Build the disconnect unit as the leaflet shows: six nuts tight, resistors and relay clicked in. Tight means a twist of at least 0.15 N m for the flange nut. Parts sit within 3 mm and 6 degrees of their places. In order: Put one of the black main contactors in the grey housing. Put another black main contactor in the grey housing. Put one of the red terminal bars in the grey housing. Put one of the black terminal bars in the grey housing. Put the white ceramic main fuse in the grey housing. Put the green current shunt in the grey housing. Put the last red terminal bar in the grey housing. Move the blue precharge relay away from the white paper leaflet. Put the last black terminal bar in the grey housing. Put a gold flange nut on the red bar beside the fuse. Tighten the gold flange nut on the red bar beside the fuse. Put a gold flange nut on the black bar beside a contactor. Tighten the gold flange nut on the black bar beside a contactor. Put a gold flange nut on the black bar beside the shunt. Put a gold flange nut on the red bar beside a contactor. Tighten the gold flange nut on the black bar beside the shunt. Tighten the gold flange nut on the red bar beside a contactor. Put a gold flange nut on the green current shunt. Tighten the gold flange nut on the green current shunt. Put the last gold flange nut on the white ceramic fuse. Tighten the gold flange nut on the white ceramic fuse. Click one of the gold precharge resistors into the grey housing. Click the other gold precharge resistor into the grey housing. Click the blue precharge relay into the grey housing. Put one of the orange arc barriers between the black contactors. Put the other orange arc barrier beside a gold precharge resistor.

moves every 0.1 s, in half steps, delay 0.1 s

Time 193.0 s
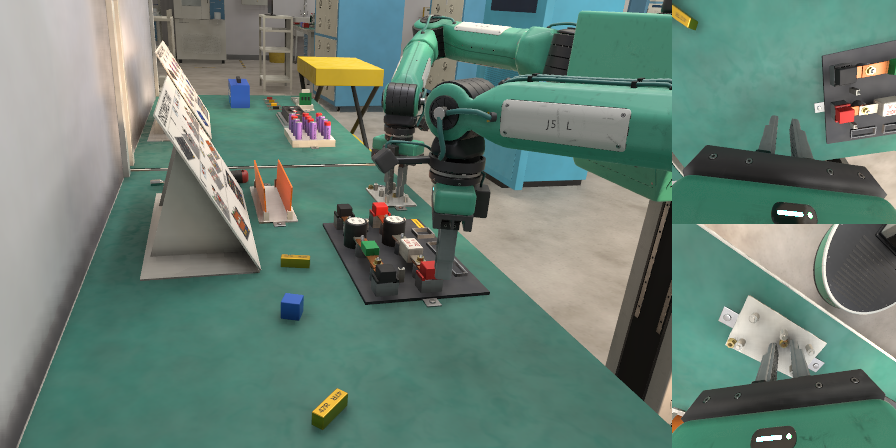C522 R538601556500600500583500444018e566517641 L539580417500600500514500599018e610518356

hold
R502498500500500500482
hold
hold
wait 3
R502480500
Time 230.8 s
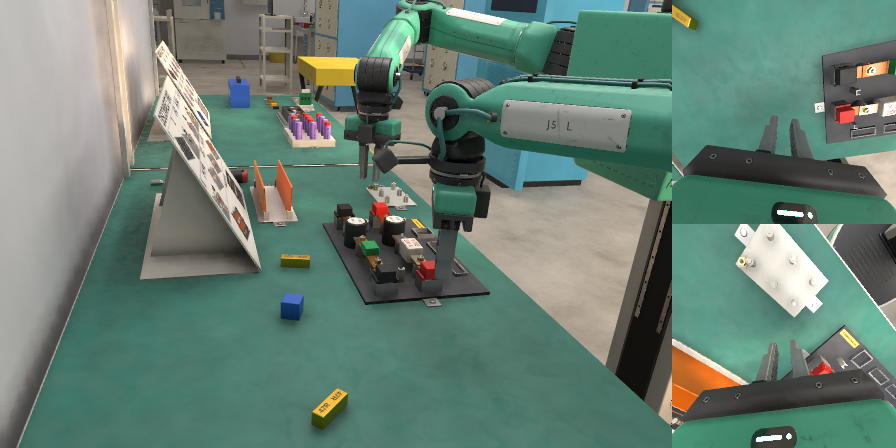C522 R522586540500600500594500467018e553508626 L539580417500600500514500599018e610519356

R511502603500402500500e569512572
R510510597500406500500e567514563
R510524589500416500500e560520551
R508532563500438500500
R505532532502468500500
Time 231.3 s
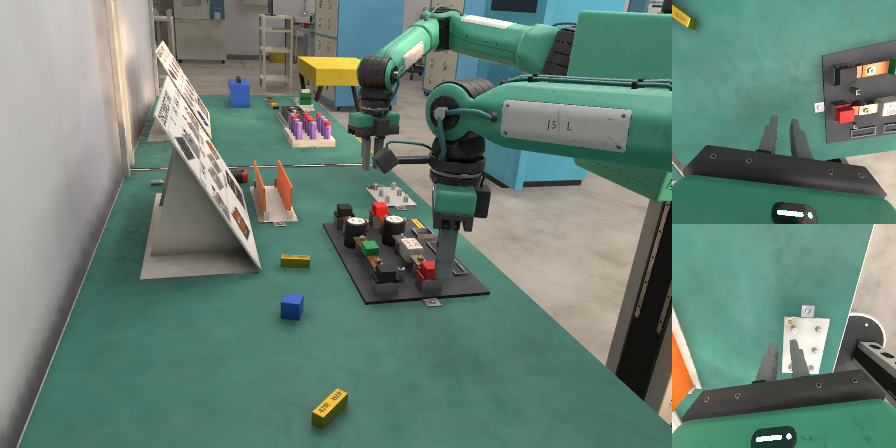C522 R524589567500600499587501550018e572513645 L539580417500600500514500599018e610519356

R504524509502490500500
R502512500
hold
hold
hold
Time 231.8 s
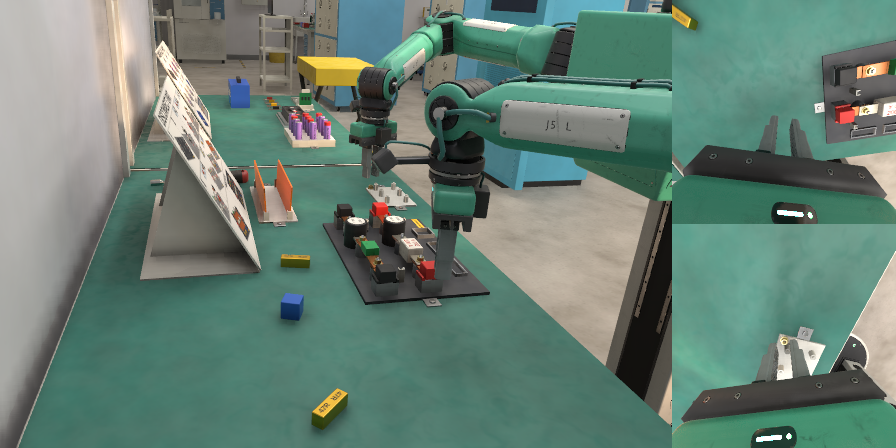C522 R524595571499600500578501562018e574515647 L539580417500600500514500599018e610519356

hold
hold
R501496496
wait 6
R504506501
R504514501
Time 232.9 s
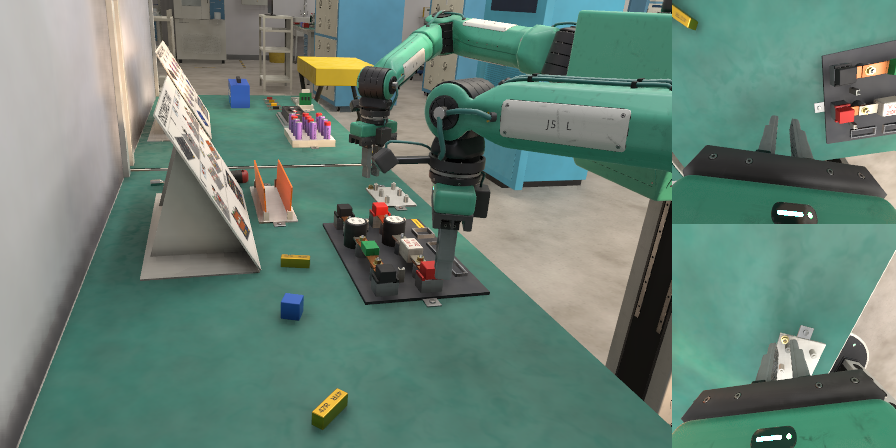C522 R524594571499600500578501562018e574515647 L539580417500600500514500599018e610519356

R504520501
R502520500
R502520499
R502516499
R502508500
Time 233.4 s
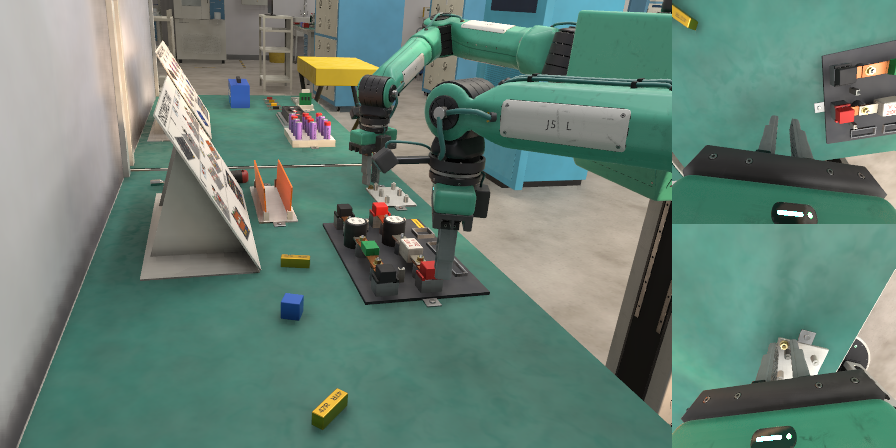C522 R525600571499600500578501562018e573516646 L539580417500600500514500599018e610519356

hold
R502498500
hold
R502498499500500500482
hold
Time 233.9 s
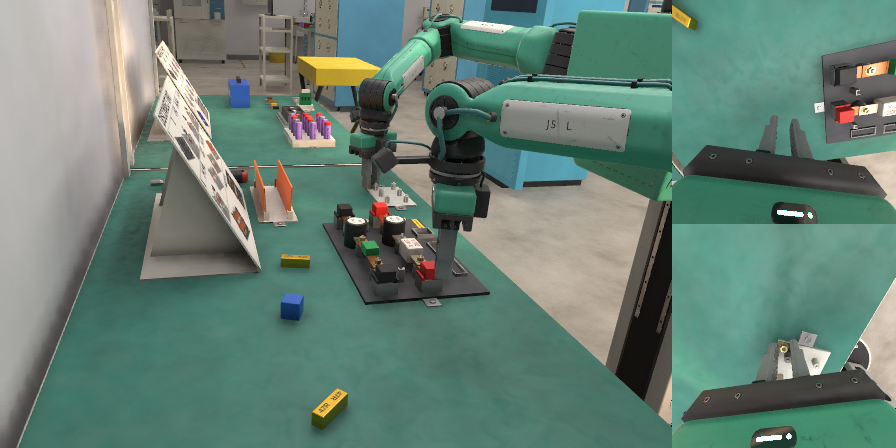C522 R525601571499600500578501562018e573517646 L539580417500600500514500599018e610519356

hold
hold
hold
hold
R502480500
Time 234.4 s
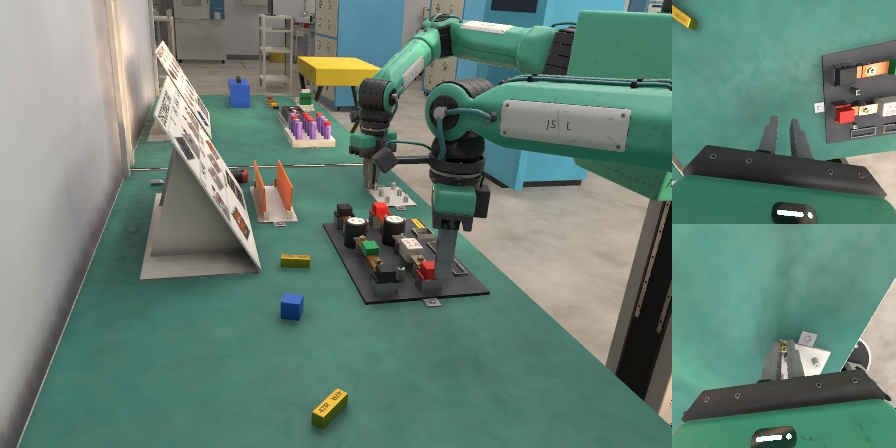C522 R525601571499600500578501562009e573517646 L539580417500600500514500599018e610519356

R501462494500498500500
R504450466500480500500e479478483
R507450436502460500500e455472463
R509460408502444500500e437474446
R511476392500432500500e426478431
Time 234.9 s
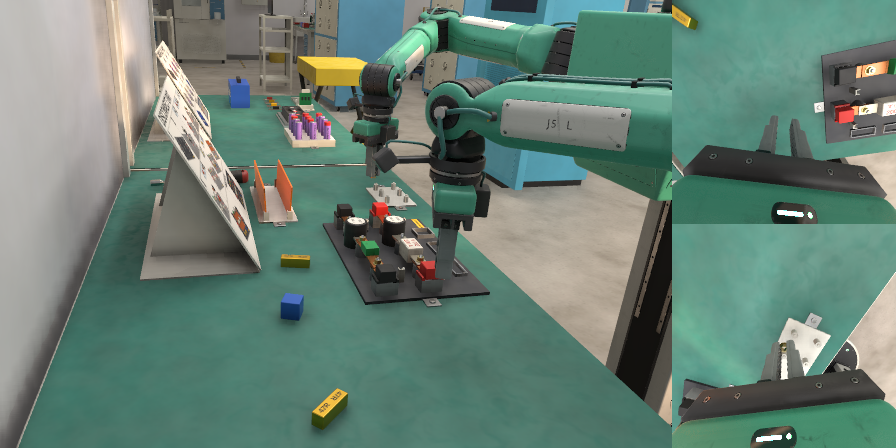C522 R525591562499600500564501576009e569513643 L539580417500600500514500599018e610519356

R513484384499428498500e422480420
R513488382498426500500e423486408
R513488382500426500500e427486401
R513488382500426500500e434486398
R513488382498426500500e441492394
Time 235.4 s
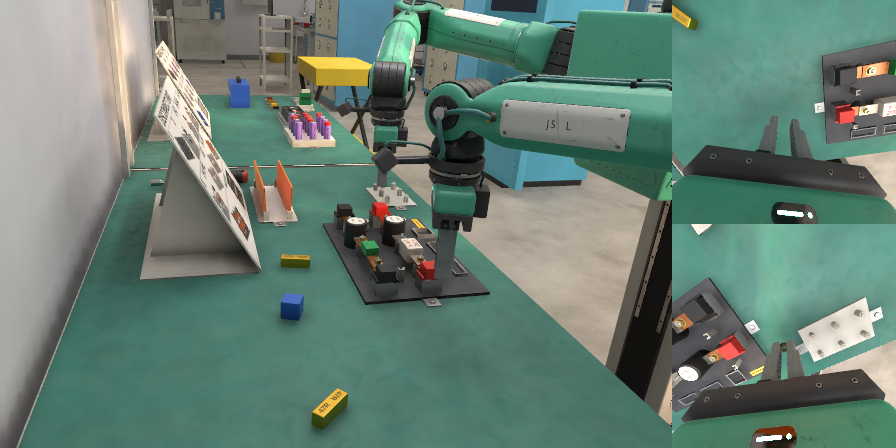C522 R528587530500600501502499600009e549507621 L539580417500600500514500599018e610518356

R513486382498426500500e448496395
R513488384498426501500e456496391
R513488384498426501500
R513488384500428500500
R512492388500430500500
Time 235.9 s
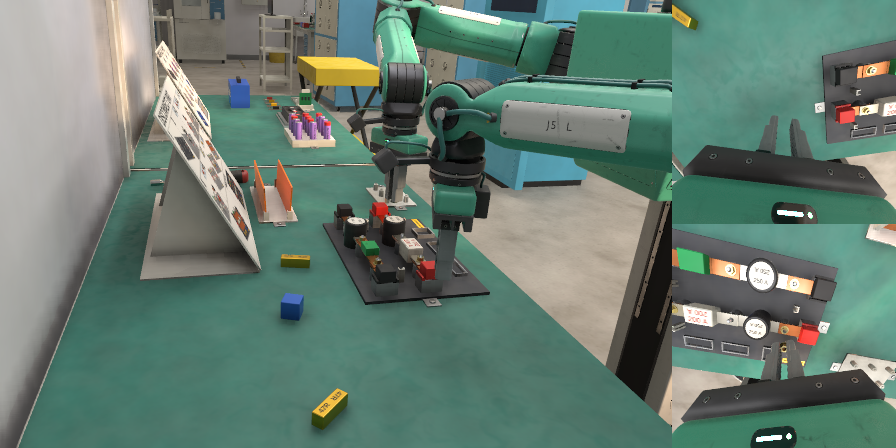C522 R532584498500600500437500578009e536505592 L539580417500600500514500599018e610519356

R510506404498438501500
R510518422498448501500
R507526454498468500500
R502526482e497514477
R500516498498498501500
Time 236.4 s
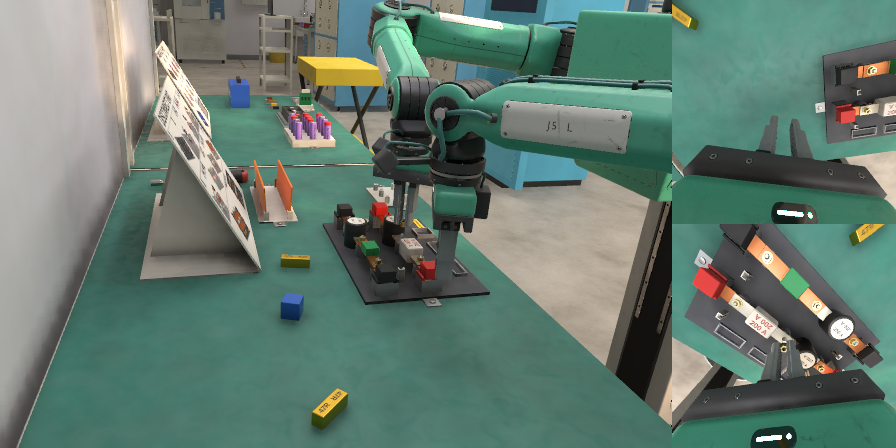C522 R534588477500600500409500542009e532510569 L539580417500600500514500599018e610519356

R501504502500500502500
hold
hold
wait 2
R501498504
R501498506
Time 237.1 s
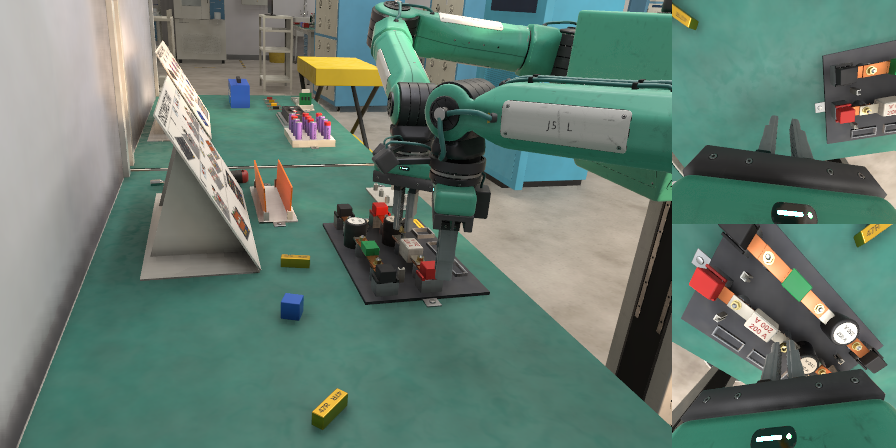C522 R534590477499600500409500542009e532510567 L539580417500600500514500599018e610519356

hold
hold
hold
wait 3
R501502502
R502506500
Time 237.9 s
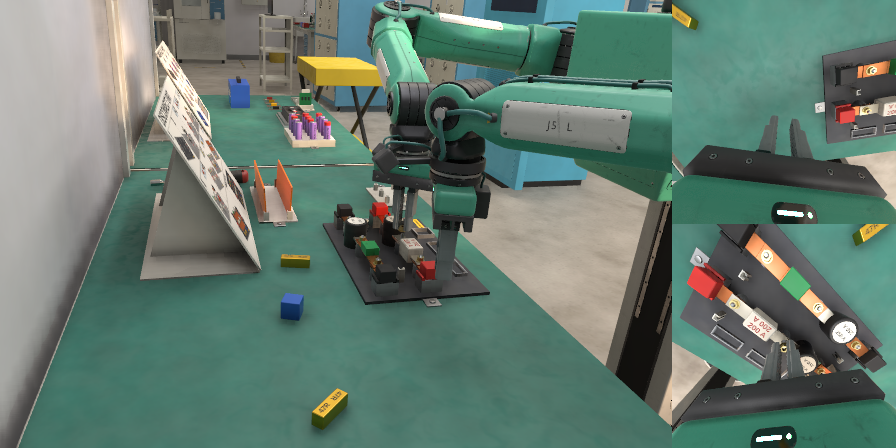C522 R534590478499600500409500542009e532510568 L539580417500600500514500599018e610519356

R502512500
R503514503
R501514502
R501514502
R502508500
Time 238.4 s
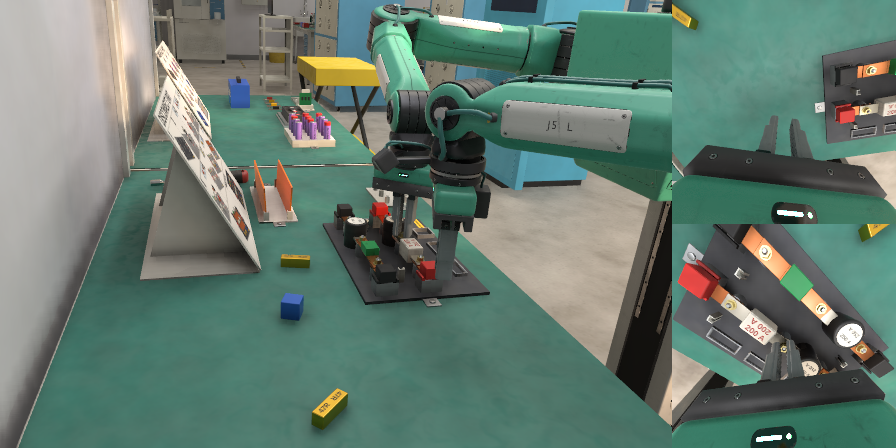C522 R534593478500600500409500542009e532512568 L539580417500600500514500599018e610519356

hold
hold
R500504502500546500500
R500502502500592500500
R499500504500612500500
R499500504500612500500e500494498
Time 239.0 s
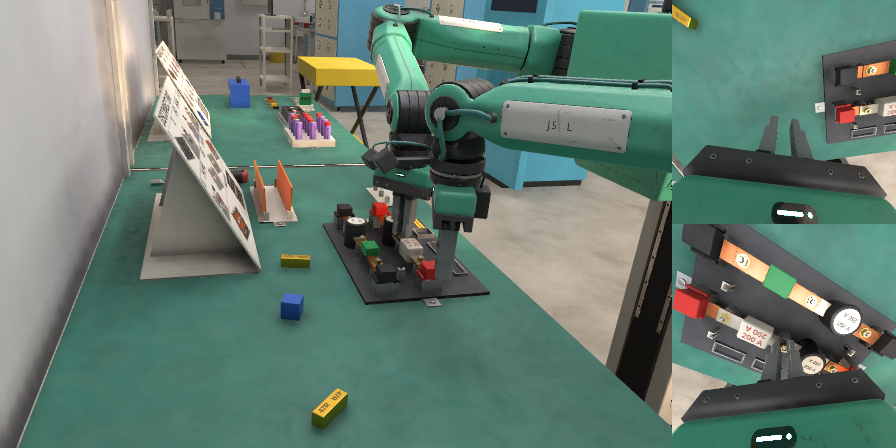C522 R534593478500600500428500569009e532512568 L539580417500600500514500599018e610519356

R499500504500612502500
R499500504500612502500
R501500504500612502500
R501500506500614502500e500496498
R501500506500614500500
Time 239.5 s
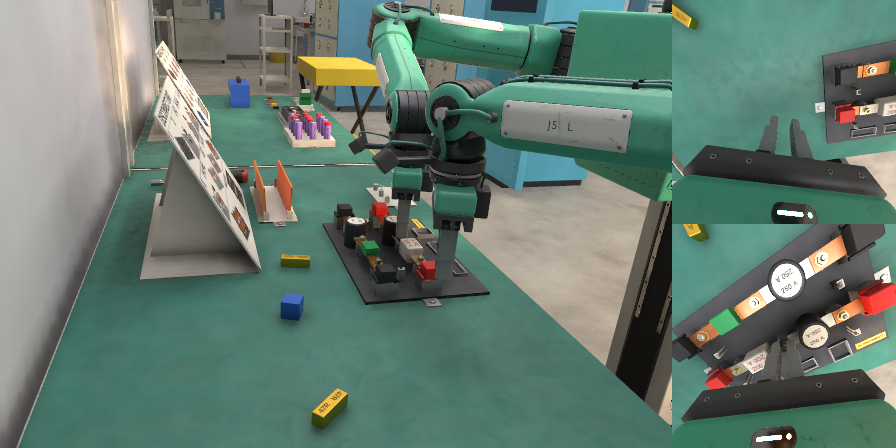C522 R534593478499600500522500597009e532511568 L539580417500600500514500599018e610519356

R503500507500612500500
R503500505500610502500e501492496
R503500505500612500500
R503500505500612500500
R505500505502612500500e501490496
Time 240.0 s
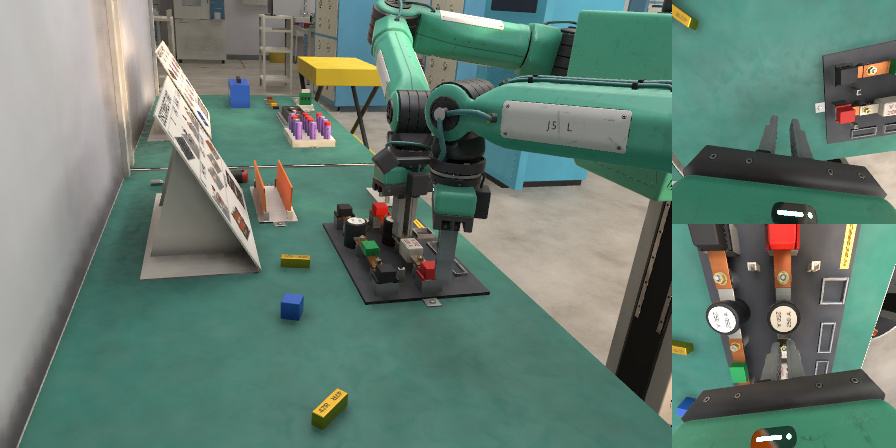C522 R534593479500600499596500529009e532509568 L539580417500600500514500599018e610519356

R505500505502610500500
R505500503502610500500
R505500503500612500500
R505500503500614500500e501490494
R505500503502612500500
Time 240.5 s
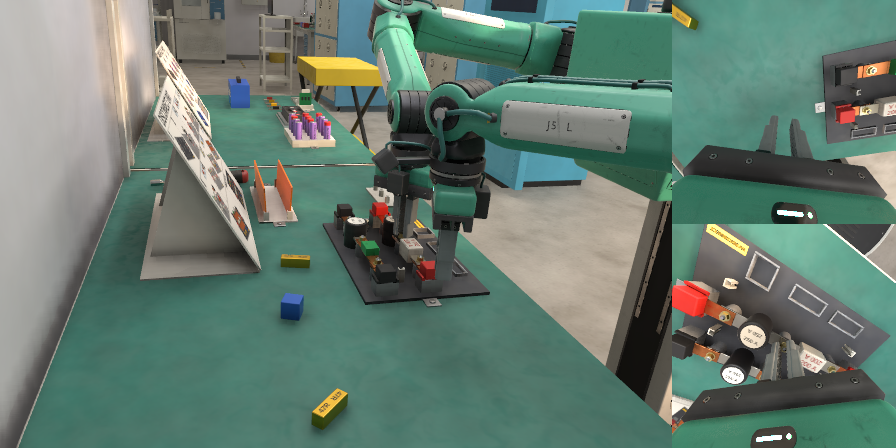C522 R534593479499600499574500432009e532506567 L539580417500600500514500599018e610518356

R506500501502612499500
R504500501500610498500
R504500501500612500500
R504500501500612500500e502488490
R504500501500604500500
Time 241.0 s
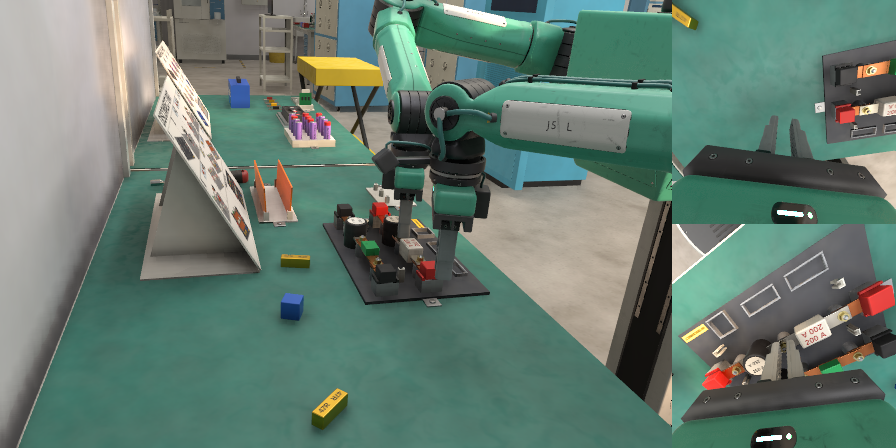C522 R534593478499600500479499402009e533504565 L539580417500600500514500599018e610518356

R504500501500566498500
hold
R504500501500504500500
R504500501500500500500
hold
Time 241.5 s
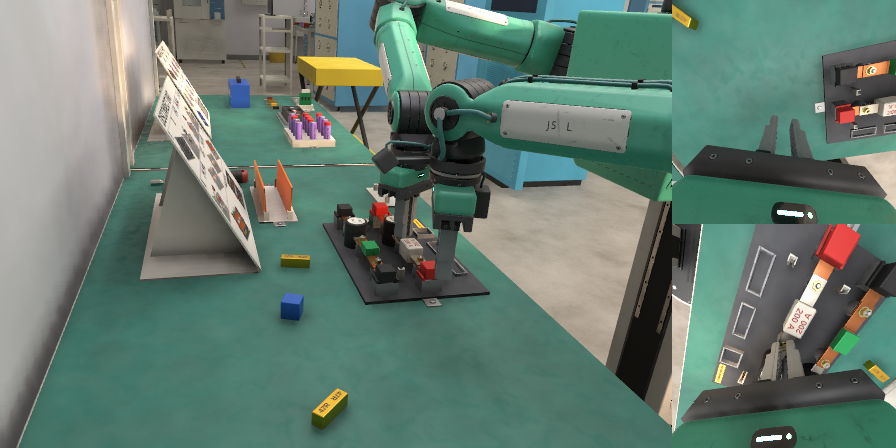C522 R534593478499600500434499425009e533501564 L539580417500600500514500599018e610519356

R504500501500498500510
R504500501500498500509
hold
hold
hold
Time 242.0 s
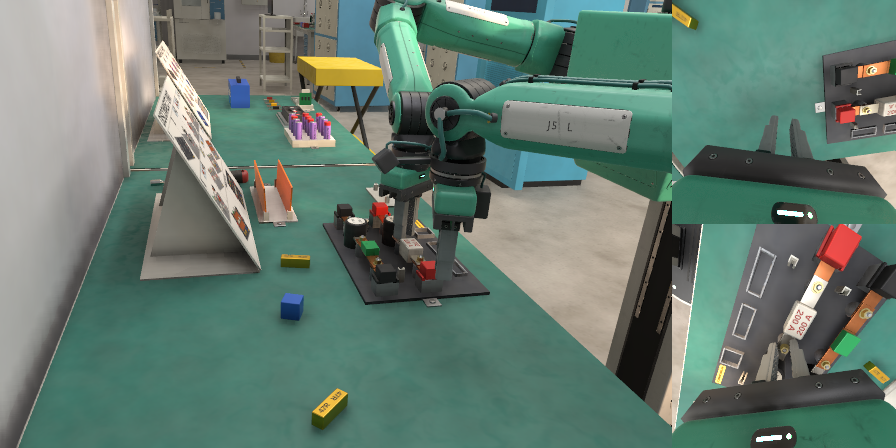C522 R535593478500600500435500424018e533502564 L539580417500600500514500599018e610519356

R499498504
R499498506500492500500
R499498506500452500500
R499498504498408500500
R501498502498386500500
R501498502500384500500e498512500
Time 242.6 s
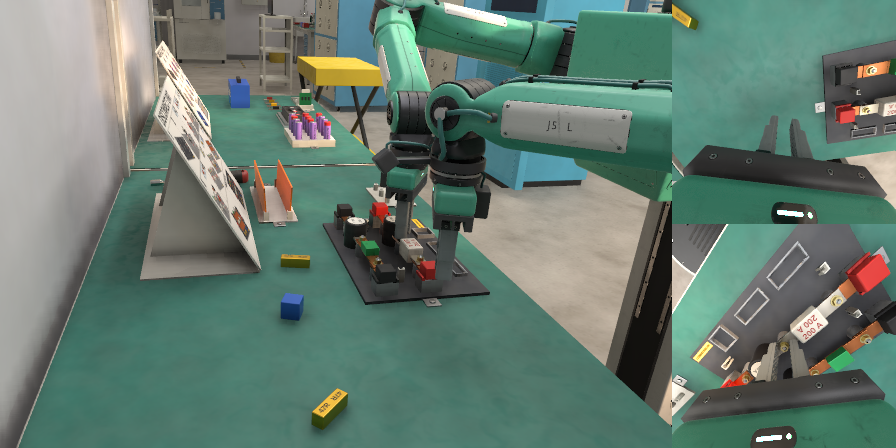C522 R534593478500600500474499403018e533503565 L539580417500600500514500599018e610519356

R502498500500382500500
R502498500500382500500
R501498502500382500500
R501498502500382500500e499510498
R501498502500384500500
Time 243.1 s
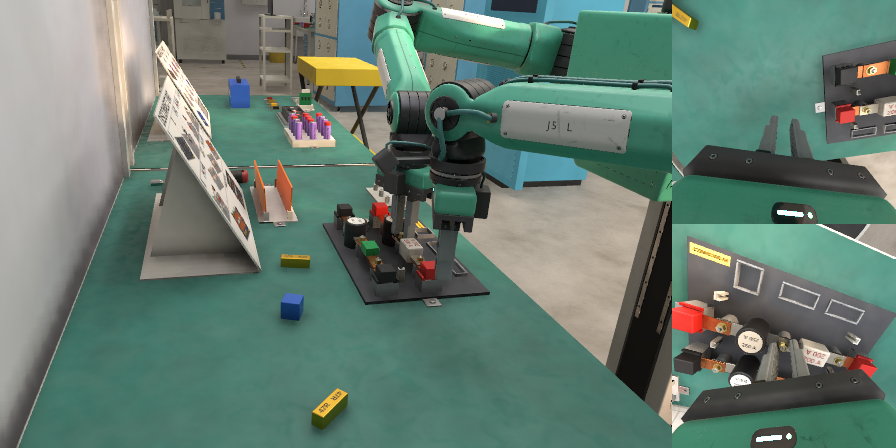C522 R534593478500600500574500433018e532507566 L539580417500600500514500599018e610519356

R501498502500384500500
R501500502498382500500
R501500502498382500500e499508504
R501498502500382500500
R502496500500382500500
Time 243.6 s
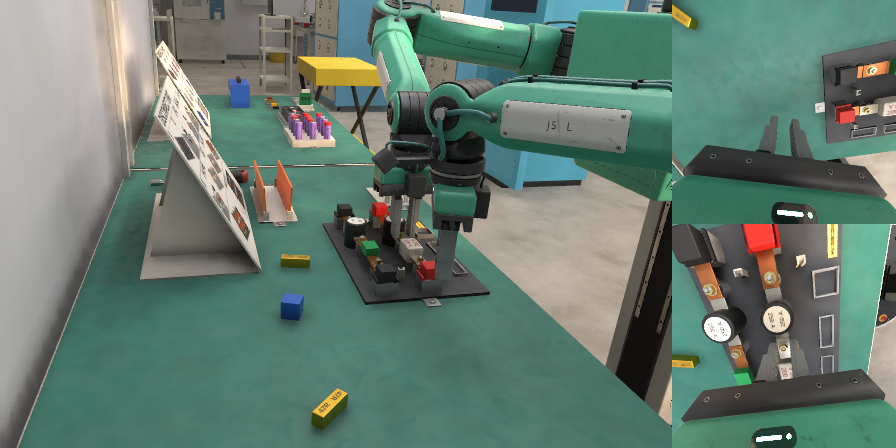C522 R534593478499600500594501534018e532509567 L539580417500600500514500599018e610519356

R501498502500382500500
R500500502500382500500
R501500502500382500500e499508496
R501498502500384500500
R501498502500382500500
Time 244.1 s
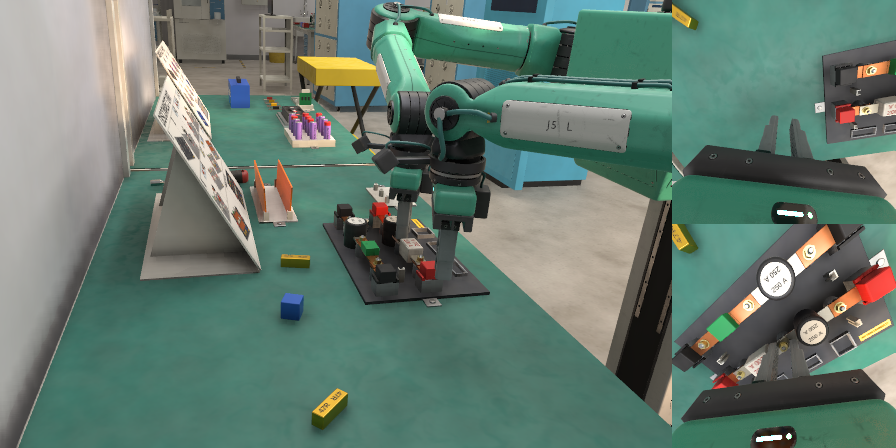C522 R534593478499600500513500599018e532511568 L539580417500600500514500599018e610518356

R501500502500382500500
R501498502500380500500e500504500
R502498500500382500500
R502498500500384500500
R501498502500392500500
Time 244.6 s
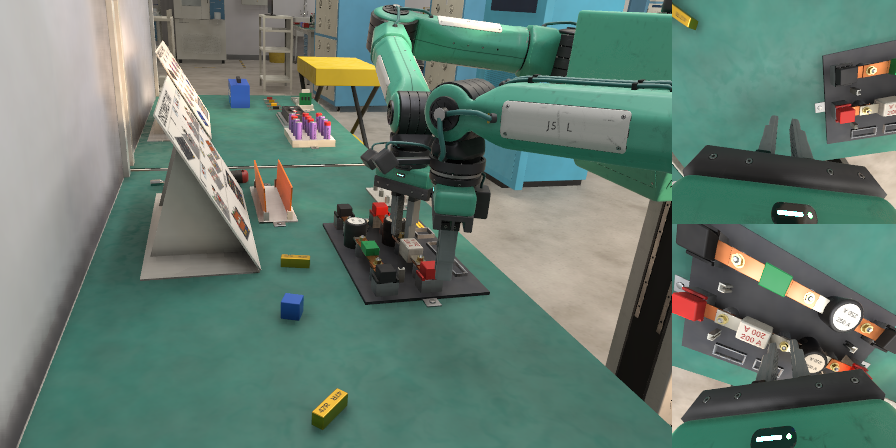C522 R534593478499600499418500557018e532512568 L539580417500600500514500599018e610519356

R501498502500430500500
R501498502500474500500
hold
hold
R501498502500502500482
